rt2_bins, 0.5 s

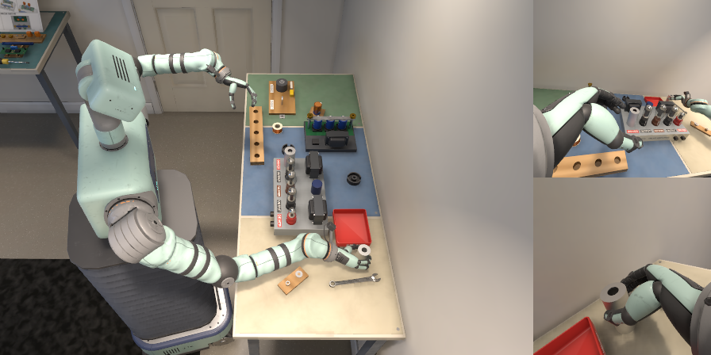R 680 -251 62, 81 30 -49, 35 -94 0, 36, tips 13 12 104, 18 61 105, 3 61 105. L 409 315 271, -3 -82 -57, -100 4 0, 56, tips 13 -5 105, 18 -74 106, 4 -74 105. Base. Camera 222 -741 1262, 15 58 -80, 97 -25 0

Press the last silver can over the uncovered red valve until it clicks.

0 127 129 150 128 128 128 192 128 133 127 127 124 127 128 126 128 128 128 128 128 128 128 77 128 128 128 128 128 128 128 128 128 128 128 128
